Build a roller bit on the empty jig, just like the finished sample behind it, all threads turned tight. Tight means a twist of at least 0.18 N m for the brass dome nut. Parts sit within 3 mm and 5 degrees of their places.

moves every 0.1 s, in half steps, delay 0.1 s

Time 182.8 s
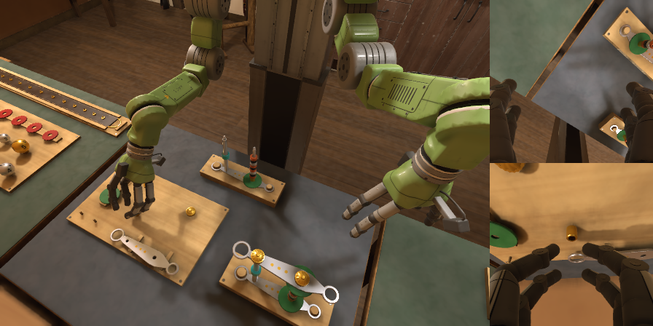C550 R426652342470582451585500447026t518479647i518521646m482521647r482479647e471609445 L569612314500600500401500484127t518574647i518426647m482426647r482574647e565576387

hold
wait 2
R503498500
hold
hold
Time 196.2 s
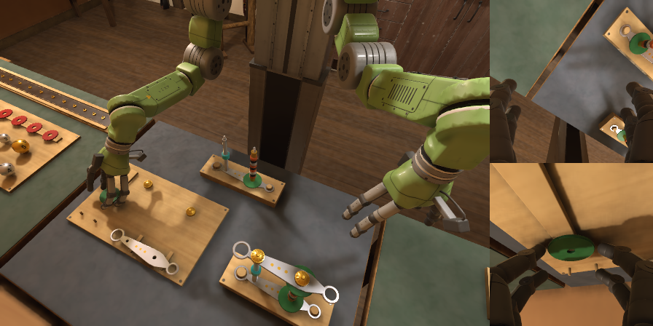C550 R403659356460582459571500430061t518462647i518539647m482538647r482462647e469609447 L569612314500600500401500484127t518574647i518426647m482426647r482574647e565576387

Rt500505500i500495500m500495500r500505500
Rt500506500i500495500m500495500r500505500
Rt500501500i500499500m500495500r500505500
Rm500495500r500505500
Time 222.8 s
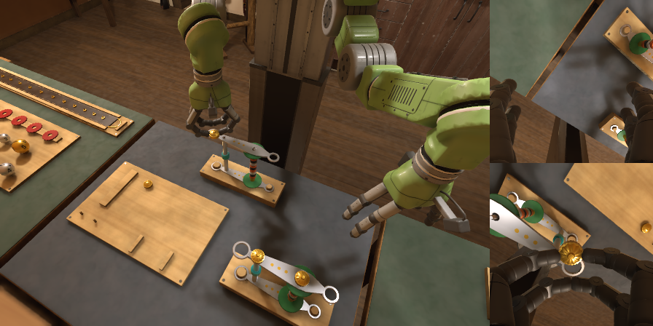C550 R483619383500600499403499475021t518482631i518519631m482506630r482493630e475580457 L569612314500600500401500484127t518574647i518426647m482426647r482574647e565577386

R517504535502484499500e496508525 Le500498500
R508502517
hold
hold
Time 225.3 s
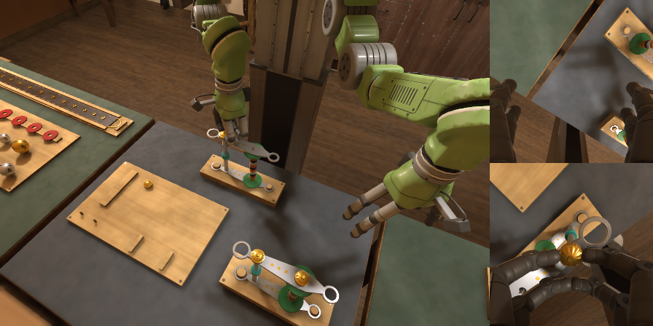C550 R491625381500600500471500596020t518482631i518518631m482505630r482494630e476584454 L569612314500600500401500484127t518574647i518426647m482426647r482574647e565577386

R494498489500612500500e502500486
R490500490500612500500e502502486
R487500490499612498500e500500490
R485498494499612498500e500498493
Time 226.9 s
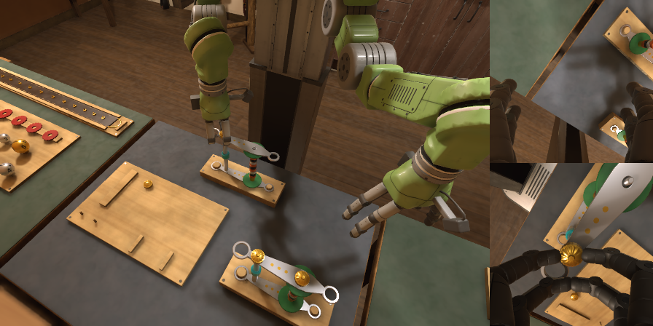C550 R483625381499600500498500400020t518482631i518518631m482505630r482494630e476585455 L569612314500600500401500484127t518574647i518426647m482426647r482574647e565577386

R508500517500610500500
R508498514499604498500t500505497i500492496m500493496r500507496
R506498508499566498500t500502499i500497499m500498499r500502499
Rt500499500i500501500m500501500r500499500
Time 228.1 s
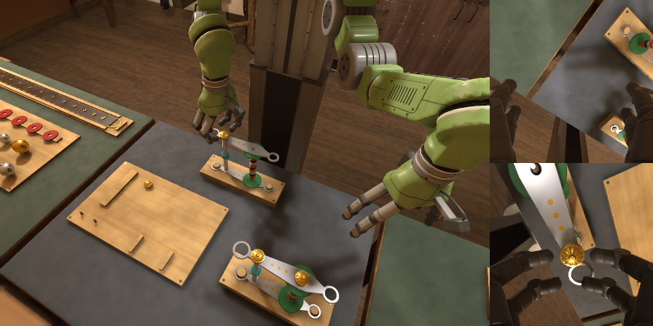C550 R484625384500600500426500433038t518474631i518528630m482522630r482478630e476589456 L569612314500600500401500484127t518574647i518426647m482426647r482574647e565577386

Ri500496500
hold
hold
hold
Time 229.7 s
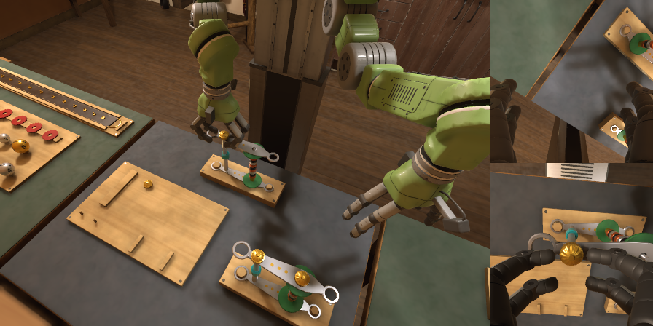C550 R486624376500600500597500475033t518476631i518524630m482524630r482476630e476582450 L569612314500600500401500484127t518574647i518426647m482426647r482574647e565577387

R515498504500388500500e502500499
R516500508500388500500e501502504
R514500512500388500500e500504507
R511500514500386500500e500500510
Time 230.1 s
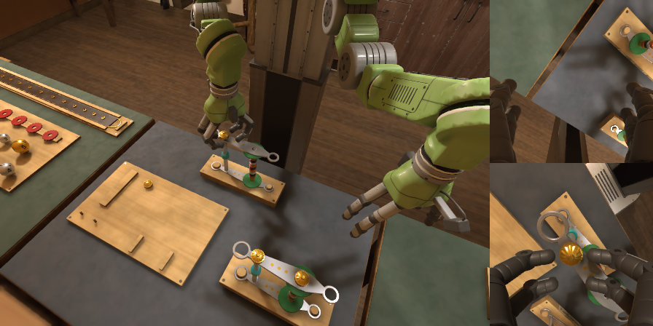C550 R490624377500600500583500555033t518476631i518524630m482524630r482476630e477582450 L569612314500600500401500484127t518574647i518426647m482426647r482574647e565576387

R509498516500386500500e498500511
R508498517500388500500e498502514
R503500520500388500500e496504515
R500498520500388500500e496502515
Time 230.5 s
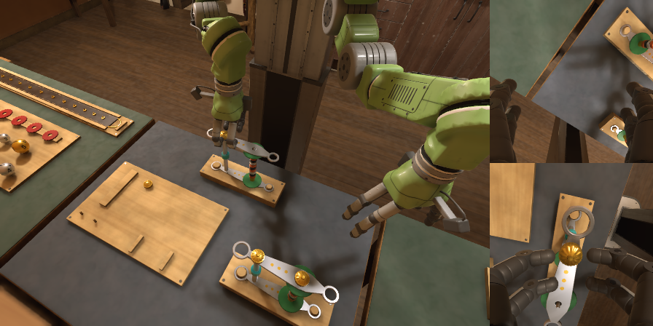C550 R491624380499600500513500599033t518476631i518524630m482524630r482476630e477582452 L569612314500600500401500484127t518574647i518426647m482426647r482574647e565577387

R494500519500388500500e496502515
R492498516500388500500e496502515
R489500516500388500500e497502512
R488500514500388500500e497500512
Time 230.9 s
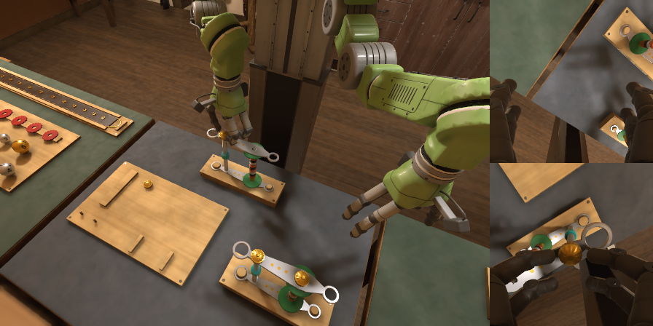C550 R490624383500600500435500576033t518476631i518524630m482524630r482476630e476582456 L569612314500600500401500484127t518574647i518426647m482426647r482574647e565577386

R484500512500388500500e497498510
R483498508500386500500e499498506
R482502503501386502500e500500503
R483504500501396502500t500503500i500497500m500497500r500502500e500496503
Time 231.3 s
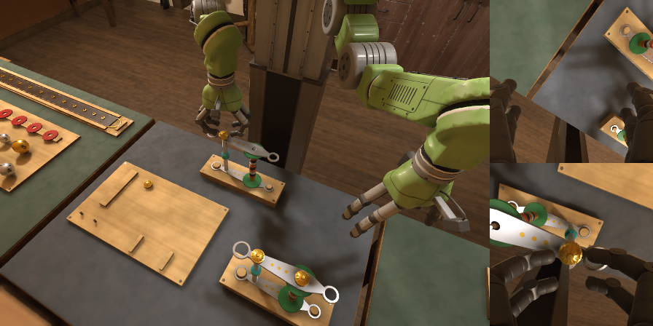C550 R486625385500600500400500490033t518476631i518524630m482524630r482476630e475582458 L569612314500600500401500484127t518574647i518426647m482426647r482574647e565577386

R490504500500434500500t500505500i500495500m500495500r500505500e500496503
Re500498503
Rt500503500i500495500m500495500r500505500
Rt500498500i500495500m500495500r500505500
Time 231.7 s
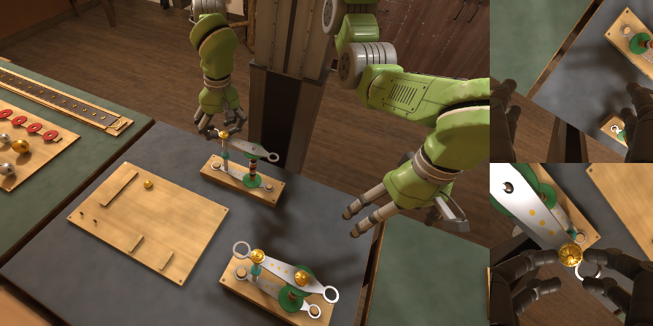C550 R485625384500600500408500462024t518480631i518520630m482520630r482481630e475582458 L569612314500600500401500484127t518574647i518426647m482426647r482574647e565576387

R500498503500500500500i500498500m500495500r500505500
Ri500501500m500495500r500505500
R500500503m500495500r500505500
Rm500495500r500505500
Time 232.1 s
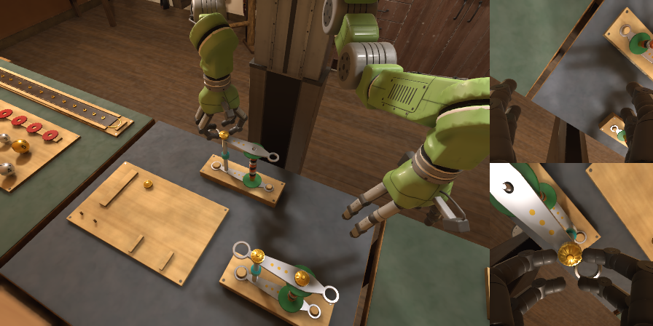C550 R485625384500600500408500462026t518478631i518519631m482514630r482486630e475582458 L569612314500600500401500484127t518574647i518426647m482426647r482574647e565576387

Rm500495500r500505500
Rm500495500r500505500
Rm500495500r500505500
Rm500495500r500505500
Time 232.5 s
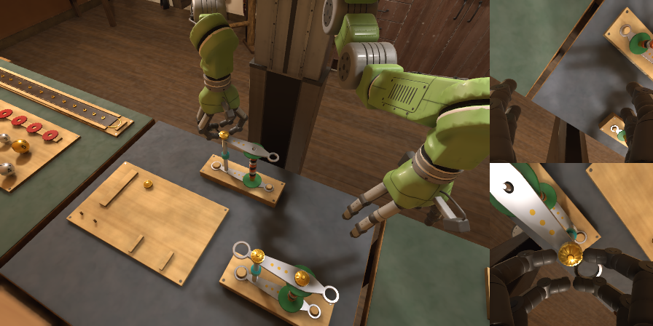C550 R485625385500600500408500462026t518478631i518520631m482508630r482492630e475582458 L569612314500600500401500484127t518574647i518426647m482426647r482574647e565576387

Rt500505499i500496499m500498499r500502499
Rt500508498i500492497m500495496r500505496
Rt500508500i500495500m500497500r500503500
Rt500503499i500498499m500497499r500503499
Rt500505498i500494497m500494497r500506497
Rt500507496i500490494m500490494r500510494
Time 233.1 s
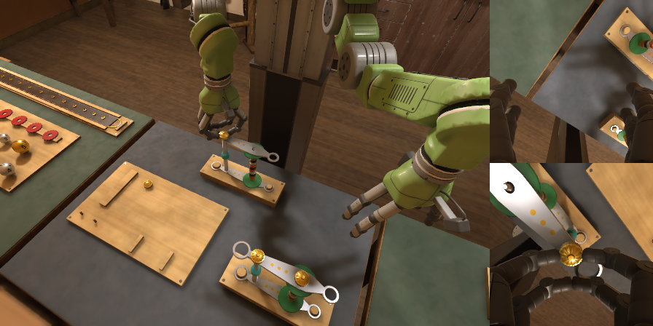C550 R485625384500600500408500462021t518482631i518519631m482506631r482494631e475582458 L569612314500600500401500484127t518574647i518426647m482426647r482574647e565576387

Rm500490494r500510494
R500500503500508500500t500508496i500489495m500490494r500510494
R505498504500546500500
R514498505500588500500
R517500502498610501500
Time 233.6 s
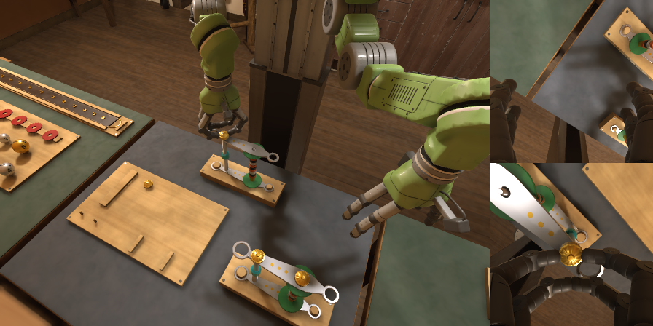C550 R486625385500600500403500476020t518482631i518518630m482506630r482494630e475582458 L569612314500600500401500484127t518574647i518426647m482426647r482574647e565576386

R517500500498614501500e501512492 Le500502500
R515498496499612498500e501498492 Le500504500
R512498493499612498500e503498488
R510498490500614500500e504500485
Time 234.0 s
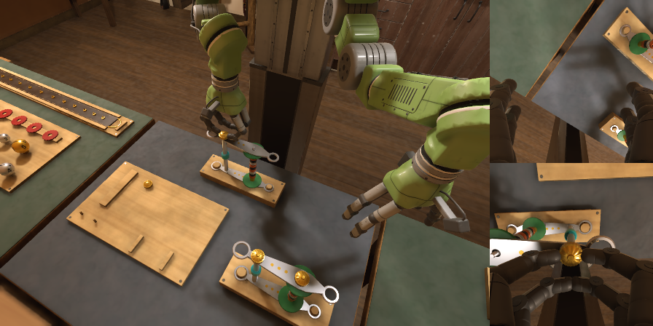C550 R490625384500600500417500555020t518482631i518518630m482506630r482494630e476585457 L569612314500600500401500484127t518574647i518426647m482426647r482574647e565577386

R506500488500614500500e504498485
R502500486499612498500e504496485 Le500502500
R500498487499612498500e504498485
R495498486500614500500e504496485 Le500502500
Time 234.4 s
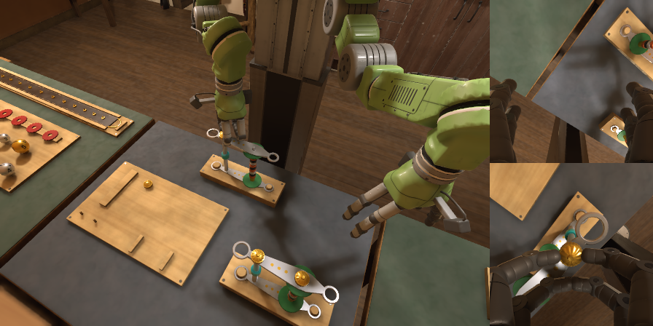C550 R492625381500600500486500599020t518482631i518518630m482506630r482494630e476585453 L569612314500600500401500484127t518574647i518426647m482426647r482574647e565577386

R492498486500614500500e502502486
R489500488500614500500e502504489
R486500491500614500500e500502493
R484498495500612500500e499498496
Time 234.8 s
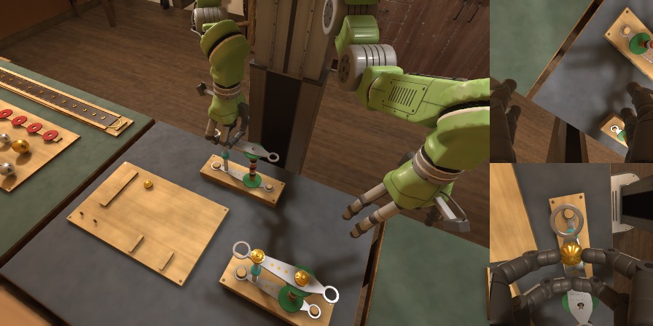C550 R490625377500600500573500568020t518482631i518518630m482506630r482494630e477585449 L569612314500600500401500484127t518574647i518426647m482426647r482574647e565577386

R483498498497612500500e499500498
R483500500497612500500e498502501
R481500504500614500500e498502501
R482498509500614500500e498500504
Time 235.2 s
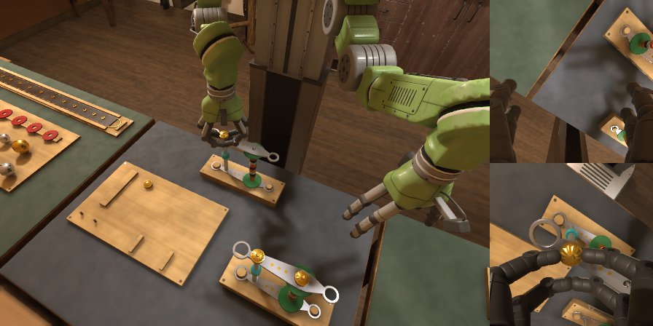C550 R487625376500600500600500502020t518482631i518518630m482506630r482494630e477585449 L569612314500600500401500484127t518574647i518426647m482426647r482574647e565577386

R483498510500612500500e497500510
R485500514499612498500e497500512
R489500516500612500500e498500514
R492498519500612500500e498502514
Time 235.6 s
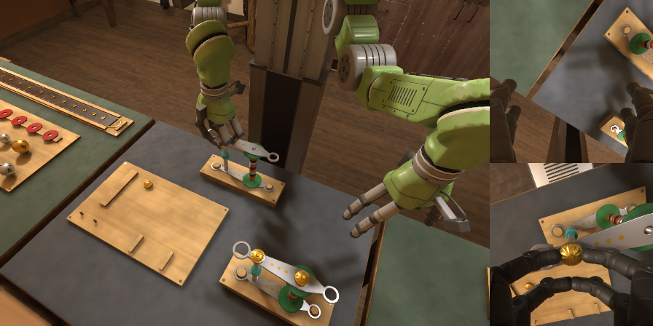C550 R484625377500600500567500426020t518483631i518518631m482506630r482494630e476585451 L569612314500600500401500484127t518574647i518426647m482426647r482574647e565577386

R494500519500612500500e498502517
R500500520500612500500e498500517
R503500520500612500500e499504516
R506500518500612500500e500512510
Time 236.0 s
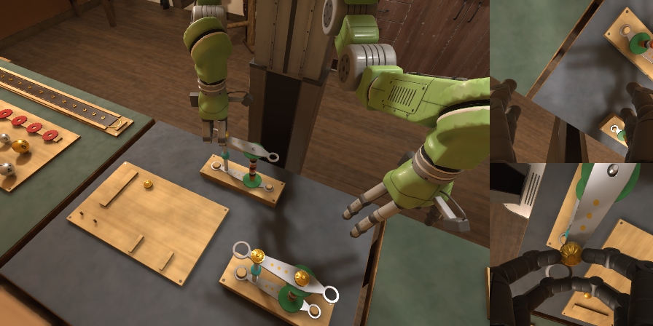C550 R483625381500600500479500402020t518483630i518518631m482506630r482494630e476585455 L569612314500600500401500484127t518574647i518426647m482426647r482574647e565577386

R508500517500606500500t500505497i500492497m500492496r500508496
R506498511500566500500t500502499i500497499m500497499r500503499
R501500504500524500500t500499500i500501500m500501500r500499500
Rt500499500
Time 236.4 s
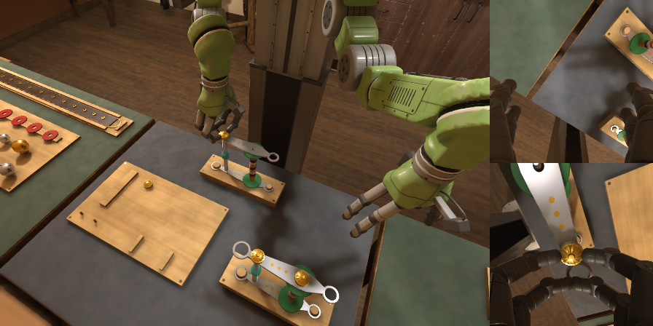C550 R484625384500600500427500431020t518482631i518519631m482506631r482494631e476588456 L569612314500600500401500484127t518574647i518426647m482426647r482574647e565577386

Rt500498500i500502500m500502500r500498500
Rt500498500i500502500m500502500r500498500
Rt500495500i500506500m500507500r500493500
Rt500492500i500509500m500516500r500484500
R501498502t500494500i500506499
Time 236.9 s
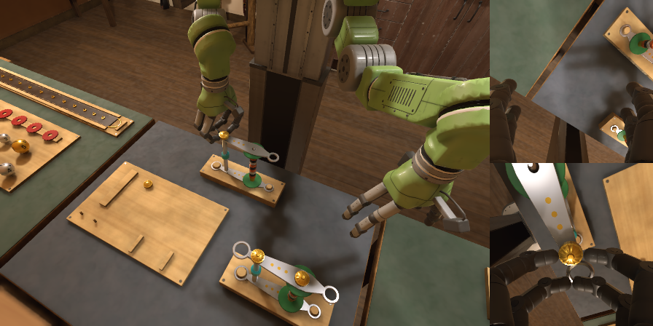C550 R484625384500600500426500433027t518479631i518522631m482509631r482491631e476588456 L569612314500600500401500484127t518574647i518426647m482426647r482574647e565577386

Rt500499500i500502500
Rt501502500i500498500
Ri500496500
Ri500497500
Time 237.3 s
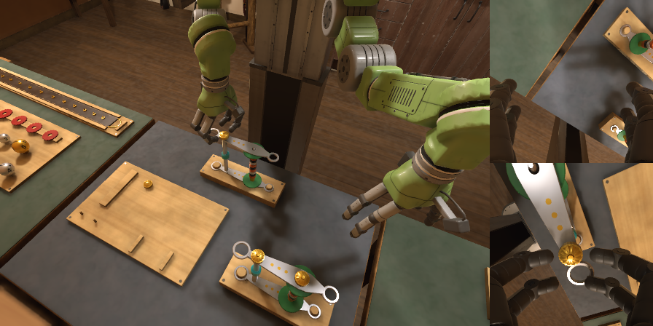C550 R484625384500600500426500433037t518474631i518527631m482523631r482477631e476588456 L569612314500600500401500484127t518574647i518426647m482426647r482574647e565577386

Rt500501500
hold
hold
R495496496500454500500
R491494492500406500500
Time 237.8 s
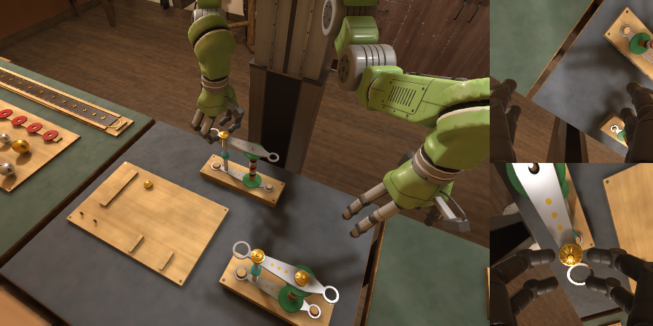C550 R484625384500600500426500433032t519476631i518524631m482524631r482476631e476588456 L569612314500600500401500484127t518574647i518426647m482426647r482574647e565577386

R492494489500388500500
R495496486500388500500
R499498486500388500500
R502500486500388500500
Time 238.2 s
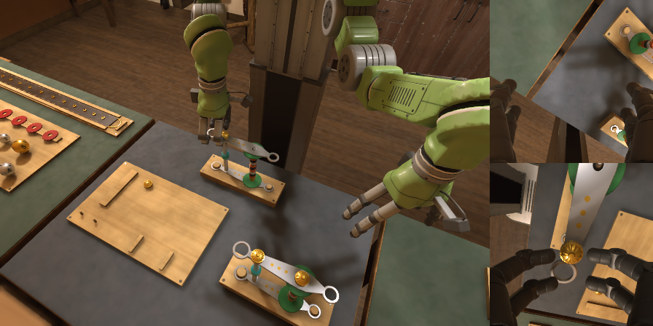C550 R482624380500600500504500400032t519476631i518524631m482524631r482476631e476582453 L569612314500600500401500484127t518574647i518426647m482426647r482574647e565577386

R506500485500388500500e500492487
R510498487499388498500e502502486
R511498492499388498500e502504489
R514500495498388501500e501500492
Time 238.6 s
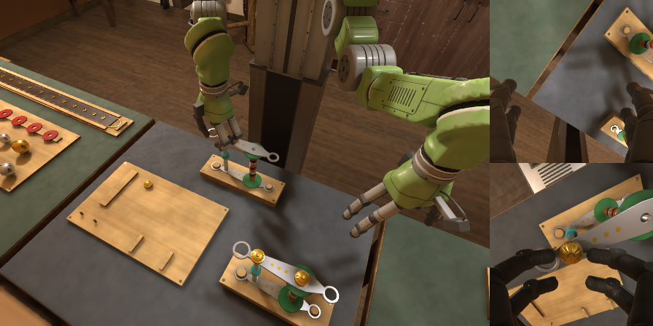C550 R484624377500600500571500429032t519476631i518524631m482524631r482476631e476581451 L569612314500600500401500484127t518574647i518426647m482426647r482574647e565577386

R516498498498388501500e502498493
R518498501500388500500e502500496
R516500505500388500500e502500499
R515500506500388500500e501500502
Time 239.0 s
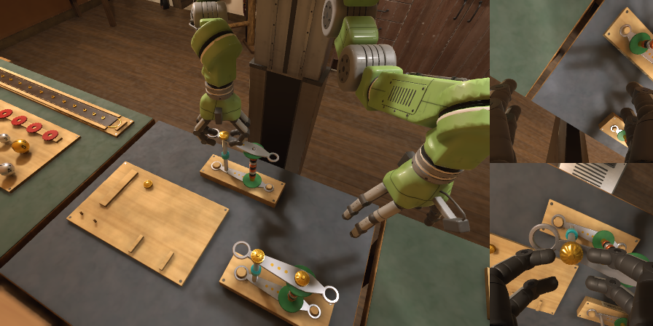C550 R487624376500600500600500506032t519476631i518524631m482524631r482476631e477581450 L569612314500600500401500484127t518574647i518426647m482426647r482574647e565577386

R513498510500386500500e501500504
R511498514500386500500e499502508
R509500518500388500500e498504511
R507500520500388500500e498504511
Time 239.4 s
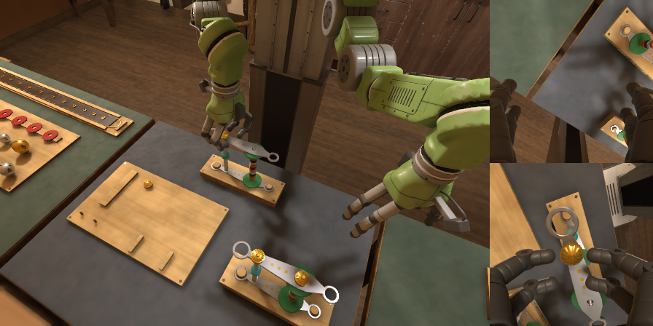C550 R490624378500600500561500579032t519476631i518524631m482524631r482476631e477581451 L569612314500600500401500484127t518574647i518426647m482426647r482574647e565577386

R503500520500388500500e498502514
R499498518500388500500e498500514
R496498518500386500500e498500514
R493500518500386500500e496500515
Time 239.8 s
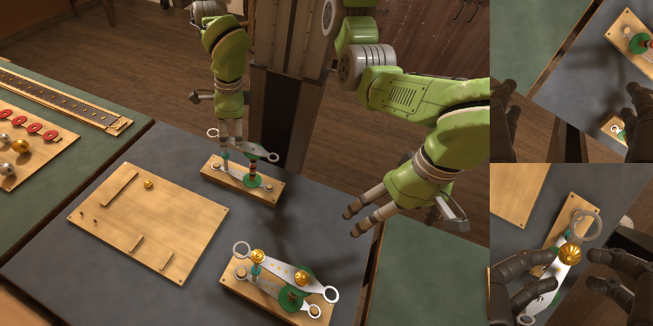C550 R491624381500600500482500598032t519476631i518524631m482524631r482476631e476582454 L569612314500600500401500484127t518574647i518426647m482426647r482574647e565577386

R489500516500388500500e498502514
R485498514500388500500e498504511 Le500498500
R483500510500388500500e499500508
R483500508500388500500e499498506
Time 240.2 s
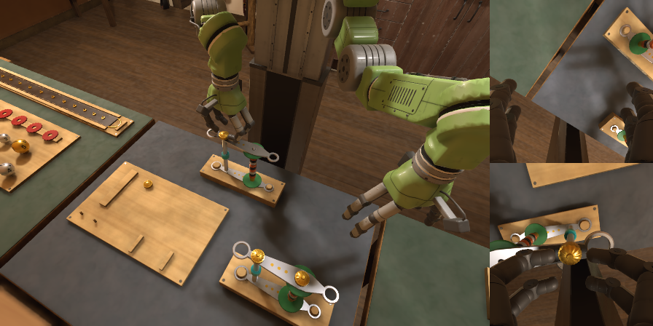C550 R489624384500600500414500551032t519476631i518524631m482524631r482476631e475582457 L569612314500600500401500484127t518574647i518426647m482426647r482574647e565577386

R484502502500388500500e499496506
R486506501500394500500t500502500i500497500m500497500r500503500e500494503
R490504500500434500500t500505500i500495500m500494500r500506500e500496503
R497500502498476501500i500495500e500500500
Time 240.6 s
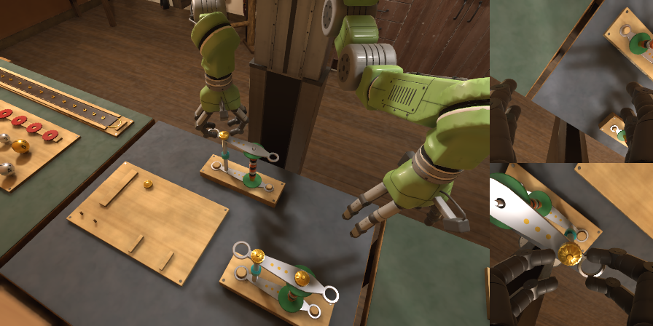C550 R486625384500600500404500472032t519476631i518524631m482524631r482476631e475581458 L569612314500600500401500484127t518574647i518426647m482426647r482574647e565577386

Rt500504500i500495500m500494500r500506500
Rt500498500i500495500m500494500r500506500
Ri500499500m500494500r500506500
Ri500500499m500494499r500506499
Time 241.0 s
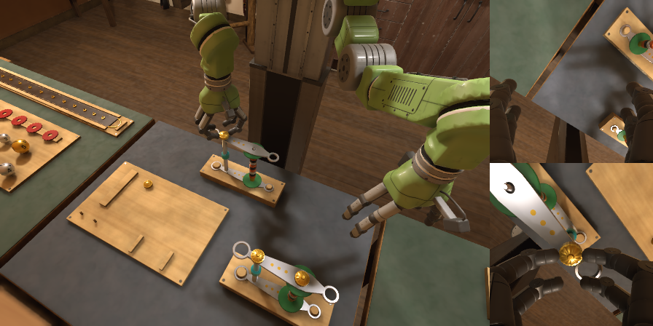C550 R485625384500600500408500461023t519480631i518519631m482517631r482484631e475581459 L569612314500600500401500484127t518574647i518426647m482426647r482574647e565577386

R500500503m500494499r500506499
Rm500494500r500505500
Rm500495500r500505500
Rm500495500r500505500
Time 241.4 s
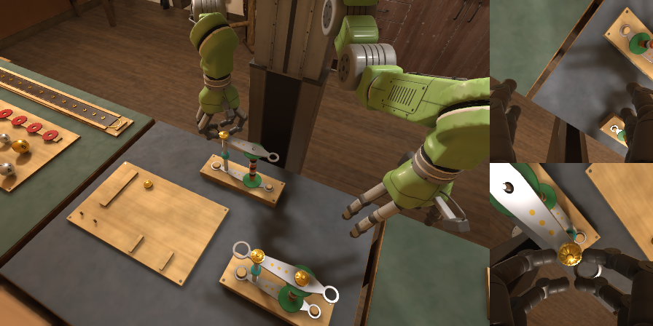C550 R485625384500600500408500462026t519478631i518519630m482510631r482490630e475581459 L569612314500600500401500484127t518574647i518426647m482426647r482574647e565577386

Rt500504499i500498499m500499499r500501499
Rt500507498i500495498m500496497r500504497
Rt500509497i500491496m500493495r500507495
R500500503500508500500i500491496m500492495r500508495
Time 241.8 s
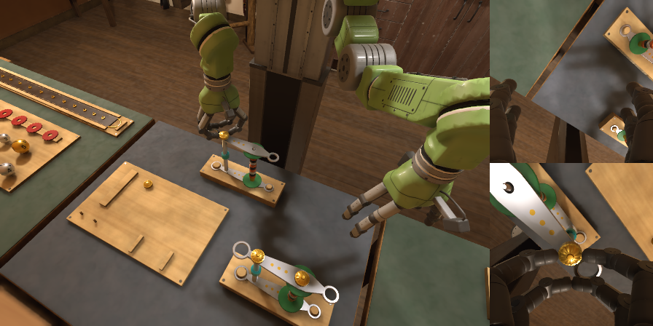C550 R485625384500600500408500462023t519480630i518519630m482507630r482493630e475581459 L569612314500600500401500484127t518574647i518426647m482426647r482574647e565577386

R505500504500548500500t500508497i500489496m500491495r500509495
R514500505500590500500
R517500502500608500500
R516500498500612500500e502512489
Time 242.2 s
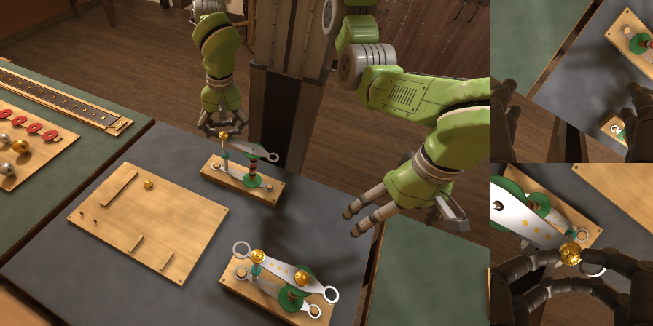C550 R487625385499600500400500506020t519482631i518517630m482506629r482494629e475585458 L569612314500600500401500484127t518574647i518426647m482426647r482574647e565577386

R514500495499614498500e502500489
R512500493500612497500e502498489
R510502490502612499500e504500485
R506502488500614500500e504500485
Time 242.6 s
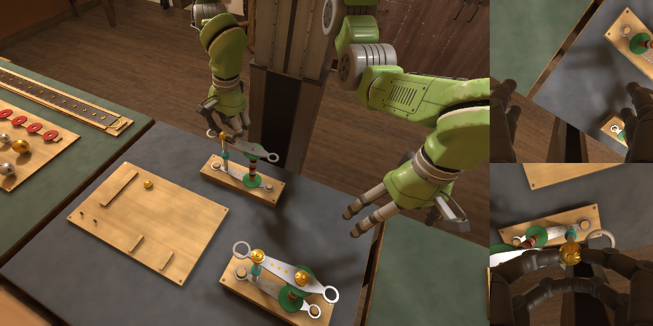C550 R490625383500600500430500571020t519482631i518517630m482506629r482494629e476585456 L569612314500600500401500484127t518574647i518426647m482426647r482574647e565577386

R503502488500614500500e504500485
R499500486500612500500e504500485
R495500486499612498500e502498486
R492500486499614498500e502498489
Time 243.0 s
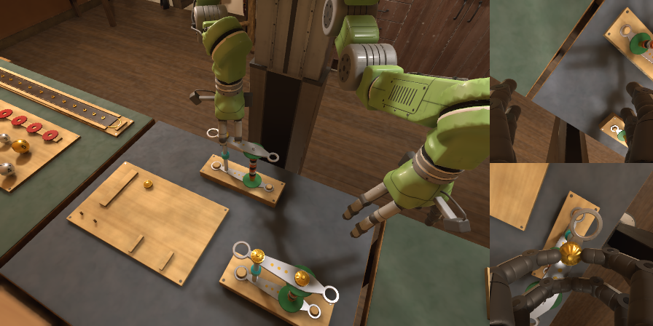C550 R492625380499600500507500600019t519482631i518517630m482506629r482494629e477584452 L569612314500600500401500484127t518574647i518426647m482426647r482574647e565577386

R489502488500614500500e500502487
R486502491500614500500e500502490
R484502495500612500500e499500496
R482502496500612500500e499502498
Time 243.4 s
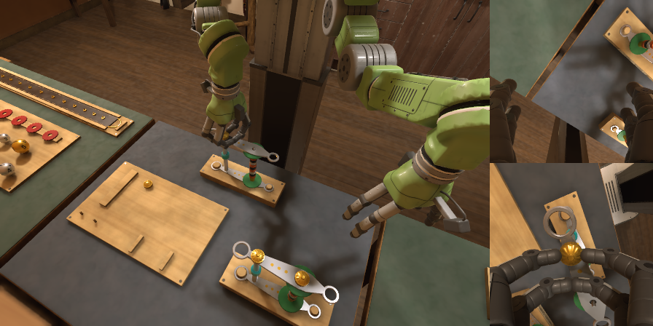C550 R490625377500600500580500560019t519483630i518518631m482506629r482494629e477584449 L569612314500600500401500484127t518574647i518426647m482426647r482574647e565577386

R480500500499612498500e498502501
R481500504497612500500e498504504
R480502507498614501500e498504507
R483502510500614500500e497500510
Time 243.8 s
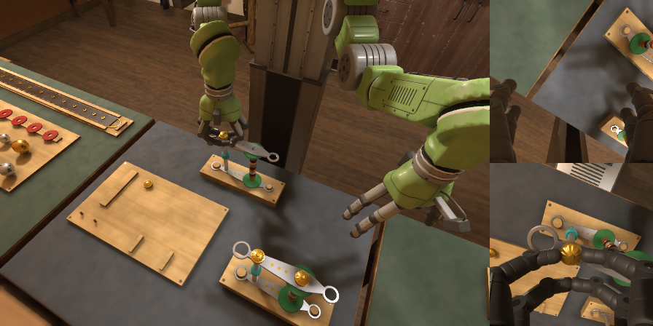C550 R486625376500600500595500470019t519483630i518518631m482506629r482494629e476584450 L569612314500600500401500484127t518574647i518426647m482426647r482574647e565577386

R485502514500612500500e497500512
R486502515500612500500e498502514
R489502518500612500500e498504517
R493502520500614500500e499504518
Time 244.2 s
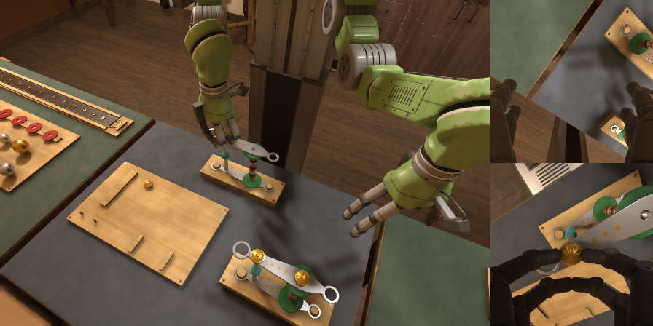C550 R483625378500600500550500413019t519483630i518518631m482506629r482494629e476584451 L569612314500600500401500484127t518574647i518426647m482426647r482574647e565577386

R497500520500612500500e499502518
R500502520500612500500e499506516
R504502519498614501500
R506502518500606500500t500505498i500491496m500493497r500506497
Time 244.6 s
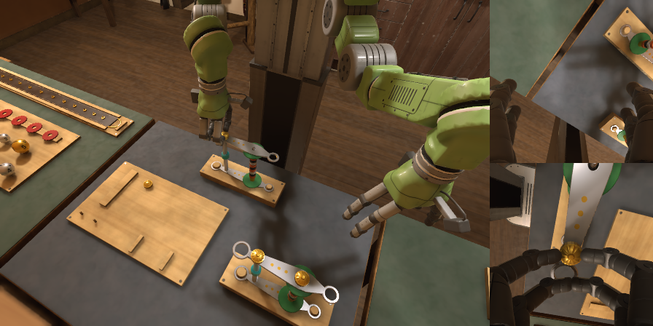C550 R483625381500600500469500405019t519483630i518518631m482506629r482494629e476585455 L569612314500600500401500484127t518574647i518426647m482426647r482574647e565577386

R504502512500566500500t500502500i500497499m500498499r500502499
R499502506500524500500t500499500i500501500m500501500r500499500
R498502504t500499500
Rt500498500i500503501m500502500r500498500
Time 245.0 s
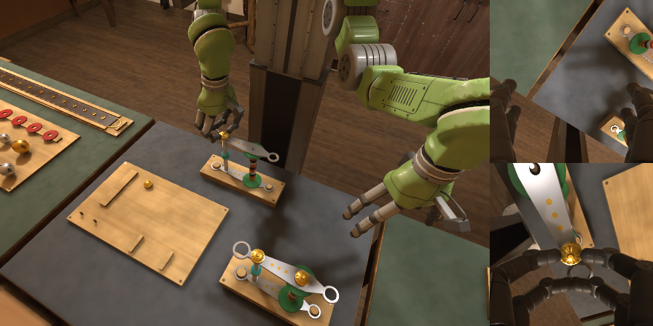C550 R484625383500600499426500433020t519482631i518518631m482506630r482493630e476588456 L569612314500600500401500484127t518574647i518426647m482426647r482574647e565577386

Rt500498500i500503501m500502500r500498500
R500500503t500494500i500506500m500507500r500493500
Rt500490501i500509499m500515500r500485500
Rt500493500i500506499m500514500
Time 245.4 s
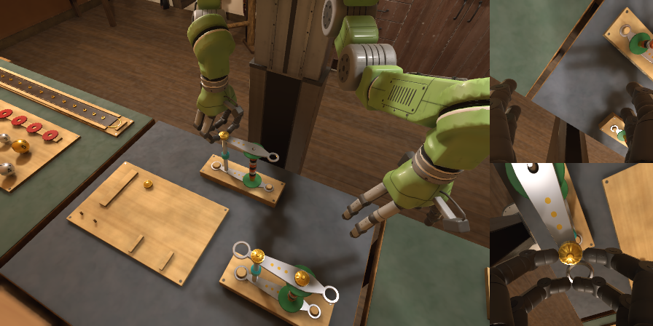C550 R484625384500600500426500433027t519479631i518521631m482509630r482490630e476588456 L569612314500600500401500484127t518574647i518426647m482426647r482574647e565577386

Rt500499500i500502500
Rt500504499i500498500
Ri500497500m500502501r500498501
hold
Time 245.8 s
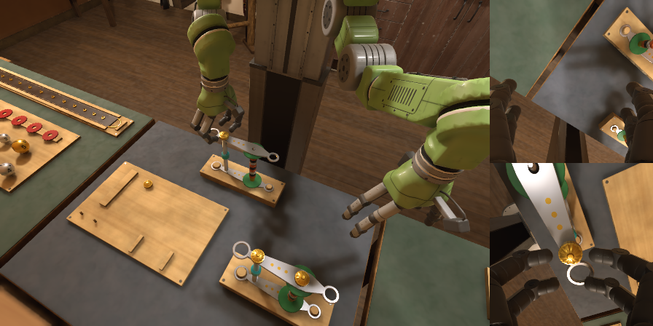C550 R484625384500600500426500433035t519475631i518526631m482523630r482477630e476588456 L569612314500600500401500484127t518574647i518426647m482426647r482574647e565577386

hold
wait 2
R495496496500452500500
R493494490501406502500
R493494488500390500500
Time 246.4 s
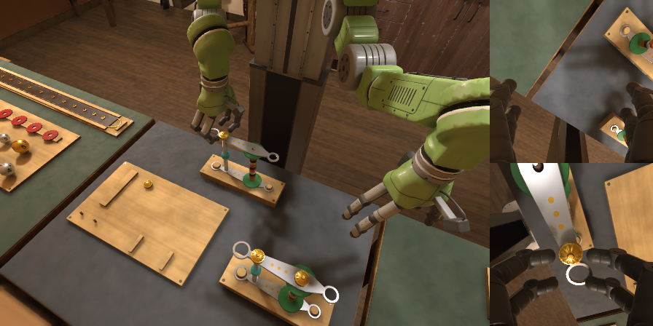C550 R483625383500600500445500417032t519476630i518524631m482524631r482476631e476586455 L569612314500600500401500484127t518574647i518426647m482426647r482574647e565577386

R496496485500388500500e501470492 Le500502500
R499498486500386500500e500480490
R502500486498388501500
R505500486498388501500e502498486
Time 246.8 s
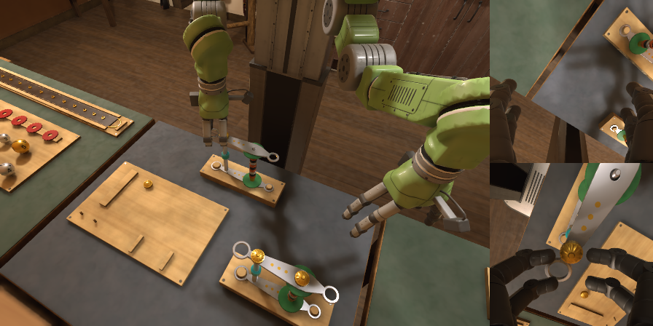C550 R483624380500600500515500401032t519476630i518524631m482524631r482476631e476582453 L569612314500600500401500484127t518574647i518426647m482426647r482574647e565577386

R510498487500388500500e501502484
R513498490500388500500e502502486
R514500495500386500500e503500490
R516500498500386500500e502500493
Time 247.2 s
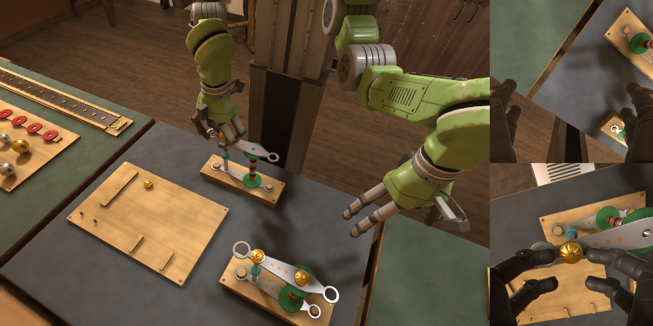C550 R485624377500600500584500445032t519476630i518524631m482524631r482476631e476582451 L569612314500600500401500484127t518574647i518426647m482426647r482574647e565577386

R517498500500388500500e502500496
R516498505500388500500e502500499
R516498508500388500500e501500504
R514500512500388500500e500500507
